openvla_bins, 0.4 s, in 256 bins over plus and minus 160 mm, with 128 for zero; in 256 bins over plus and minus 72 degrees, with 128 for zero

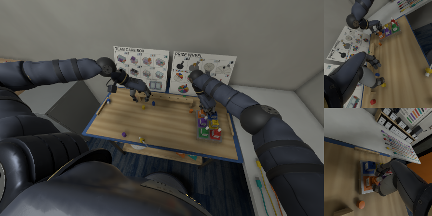R 259 12 657, 0 61 79, 74 53 -41, 27, tips 16 26 124, 24 68 125, 6 68 125, -11 42 58, -22 41 52. L -110 -45 577, 0 61 79, -98 17 -13, 34, tips 14 -22 125, 24 -71 125, 6 -71 126, -10 -40 66, -21 -39 59. Base. Head 23 53. Camera 625, 0 -61 -79

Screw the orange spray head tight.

129 128 128 129 88 75 77 128 127 129 128 128 128 128 129 129 128 126 131 128 128 131 128 128 128 128 128 128 89 128 128 128 128 128 128 128 128 128 128 128 128 128 128 128 128 128 128 128 128
